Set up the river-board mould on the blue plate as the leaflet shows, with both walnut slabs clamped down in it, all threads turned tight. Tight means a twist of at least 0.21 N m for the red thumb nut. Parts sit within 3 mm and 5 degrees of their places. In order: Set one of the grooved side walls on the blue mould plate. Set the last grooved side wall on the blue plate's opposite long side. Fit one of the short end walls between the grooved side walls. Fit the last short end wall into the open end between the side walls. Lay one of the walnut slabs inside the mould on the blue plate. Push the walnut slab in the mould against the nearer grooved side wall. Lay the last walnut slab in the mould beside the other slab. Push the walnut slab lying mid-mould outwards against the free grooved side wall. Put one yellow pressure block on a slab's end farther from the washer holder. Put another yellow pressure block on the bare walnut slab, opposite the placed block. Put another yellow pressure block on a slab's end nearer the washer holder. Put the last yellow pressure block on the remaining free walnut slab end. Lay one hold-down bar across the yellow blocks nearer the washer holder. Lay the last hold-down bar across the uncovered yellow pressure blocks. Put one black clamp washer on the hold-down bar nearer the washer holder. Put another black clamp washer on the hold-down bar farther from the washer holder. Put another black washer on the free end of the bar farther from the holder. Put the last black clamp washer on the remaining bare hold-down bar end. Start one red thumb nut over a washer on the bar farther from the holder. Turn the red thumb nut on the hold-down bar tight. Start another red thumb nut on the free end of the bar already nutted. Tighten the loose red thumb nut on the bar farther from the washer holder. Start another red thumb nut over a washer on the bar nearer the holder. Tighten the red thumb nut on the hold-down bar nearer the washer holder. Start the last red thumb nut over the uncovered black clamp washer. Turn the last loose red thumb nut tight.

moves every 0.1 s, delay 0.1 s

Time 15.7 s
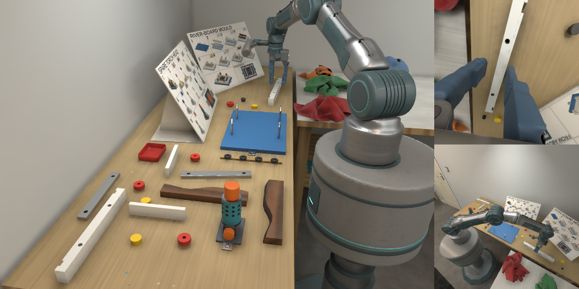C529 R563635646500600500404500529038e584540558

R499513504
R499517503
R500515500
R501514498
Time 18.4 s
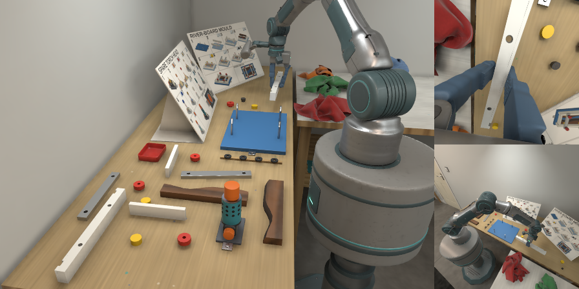C529 R561631623500600501403500526022e584518544

R494485444
R494486444499499500500
R494487444498498500500
R495489443
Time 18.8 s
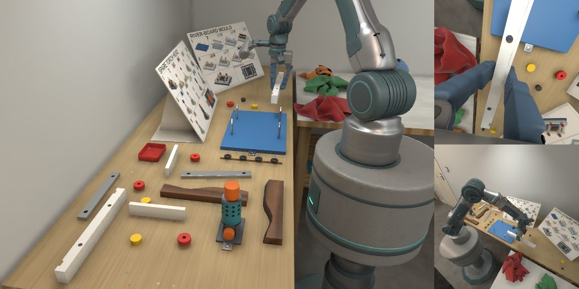C529 R558625599500600501403500524022e584502528

R495491443499499500500
R494492443499498500500
R494494443
R494496443499499500500
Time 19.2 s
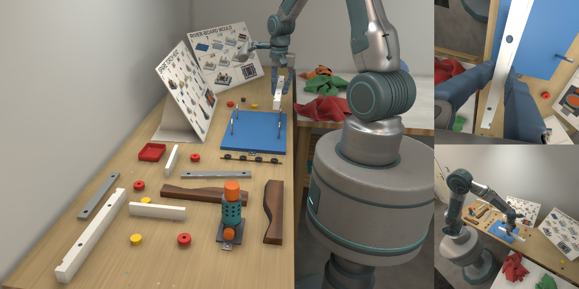C529 R555622574500600500402500521022e585492512

R494497444499498501500
R495499450
R496501459499499500500
R497505474
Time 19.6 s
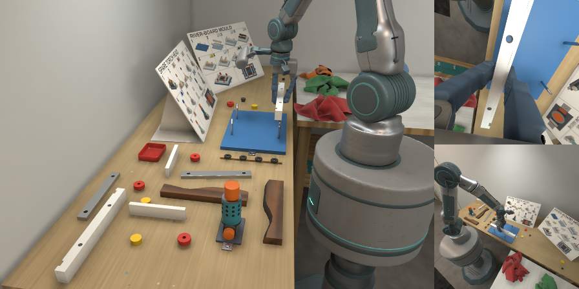C529 R553621551499600500402499519022e587486497

R499508488
R500506496
R500502498
hold
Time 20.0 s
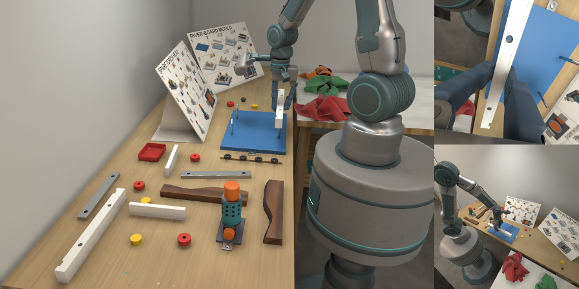C529 R552624544500600499402500519022e586486496

hold
hold
hold
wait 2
R503500501501500500500
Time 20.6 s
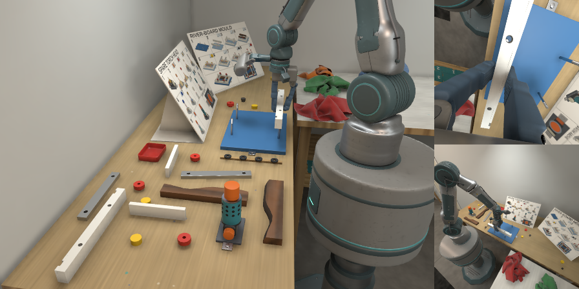C529 R552625544500600499402500519022e586486496

R504501503
R503502502
R501502500
R500503499
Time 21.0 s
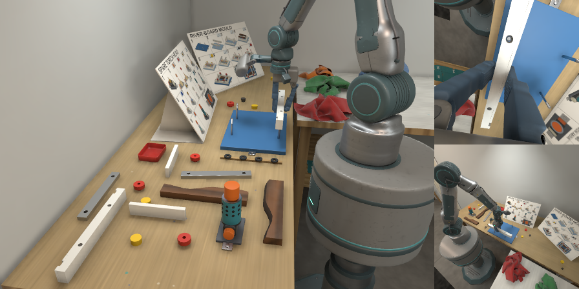C529 R553626545499600500402500519022e586486497

R501505498
hold
R501500499
hold
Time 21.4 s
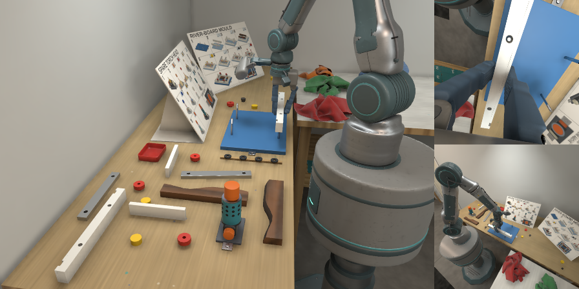C529 R553628544499600500402500519022e584487499

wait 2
R501511499
R501524499
R500530499
R501529499
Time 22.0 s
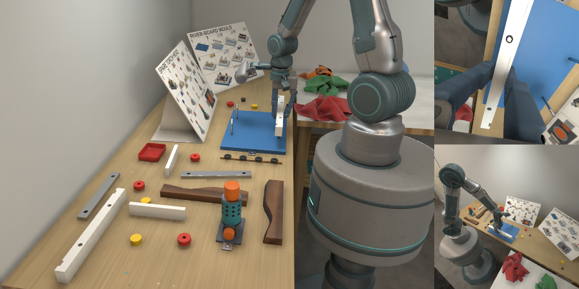C529 R552633545500600500402500519022e582489503

R501519499
R501509498
hold
R501499499
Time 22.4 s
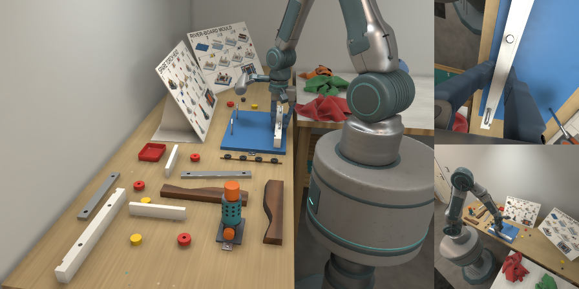C529 R552643545500600500402500519022e577494510

hold
hold
R501499499500499500510
hold
hold
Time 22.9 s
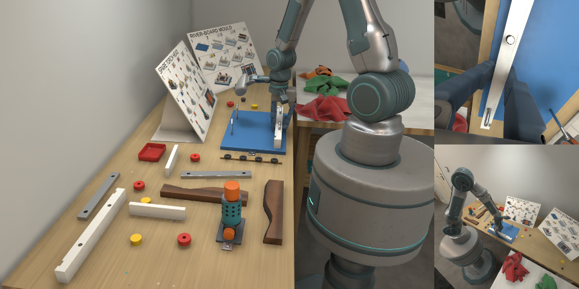C529 R553643545500600500402500518022e577494510

hold
hold
hold
R499490499
R497479499
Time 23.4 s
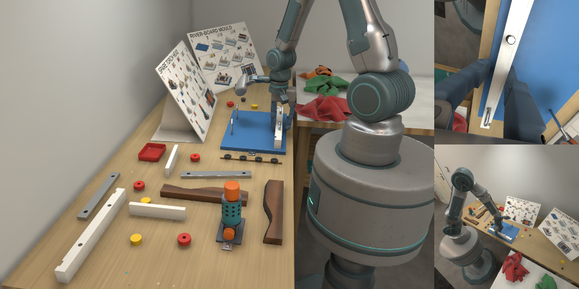C529 R553643545500600500402500518032e577494510

R495466495500497500500
R491460489500493500500
R482466479500487500500
R473478470500480500500
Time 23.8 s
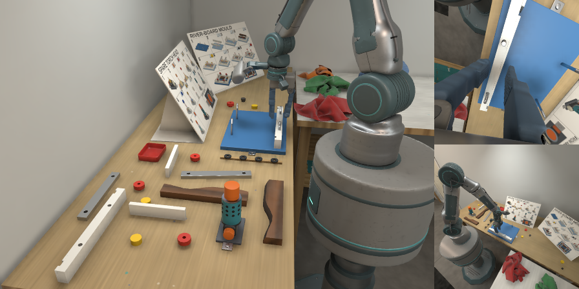C529 R549629541500600500401500511032e582488500

R467490464500475500500
R464498461499473501500
R464502460499473501500
R464503460499473500500
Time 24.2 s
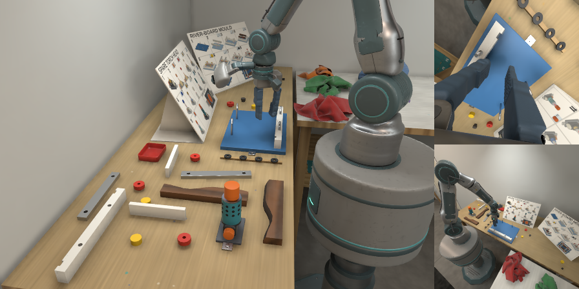C529 R534625526500600500404500474032e580486490

R464502460499473500500
R464502460499473501500
R464503459499473501500
R464503459499472501500
